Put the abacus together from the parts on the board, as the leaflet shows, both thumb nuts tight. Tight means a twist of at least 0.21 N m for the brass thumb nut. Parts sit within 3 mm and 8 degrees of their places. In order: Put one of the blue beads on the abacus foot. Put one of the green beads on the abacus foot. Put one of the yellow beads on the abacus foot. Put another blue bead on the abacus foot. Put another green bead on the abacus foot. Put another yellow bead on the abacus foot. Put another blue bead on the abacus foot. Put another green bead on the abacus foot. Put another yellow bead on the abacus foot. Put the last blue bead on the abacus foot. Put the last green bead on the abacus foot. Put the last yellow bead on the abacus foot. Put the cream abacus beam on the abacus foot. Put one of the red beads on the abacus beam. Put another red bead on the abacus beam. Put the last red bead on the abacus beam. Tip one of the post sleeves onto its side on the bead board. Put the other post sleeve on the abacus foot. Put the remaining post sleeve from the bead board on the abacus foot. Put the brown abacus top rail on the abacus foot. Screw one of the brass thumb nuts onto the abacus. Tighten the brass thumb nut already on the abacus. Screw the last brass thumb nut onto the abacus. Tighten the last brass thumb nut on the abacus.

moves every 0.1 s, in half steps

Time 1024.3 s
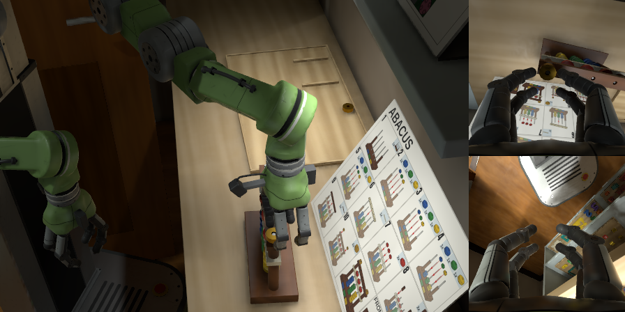C541 R415736450500600500569500572029t518477646i518523647m482523647r482477647e339669462 L513701430501600500467500594033t519524646i518475647m482476646r482524646e466648491

L487500518500378502500
L484498514500378500500
L482498511500376500500e486504510
Re500502500 L481498507500378500500e487500508
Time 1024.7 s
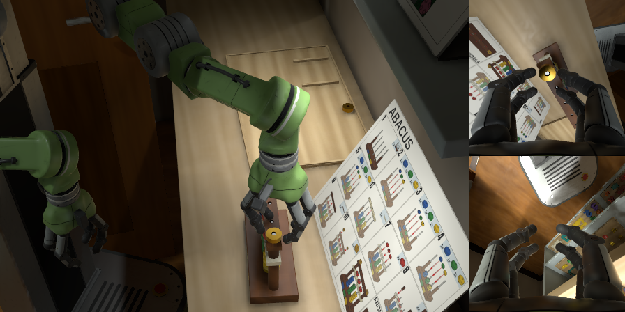C541 R415736450500600500569500572029t518477646i518523647m482523647r482477647e339669462 L510702433500600500406500535033t519524646i518475647m482476646r482524646e463648494

L481498503500378500500
L480498501500378500500
L482500499500378500500
L483500493500378500500
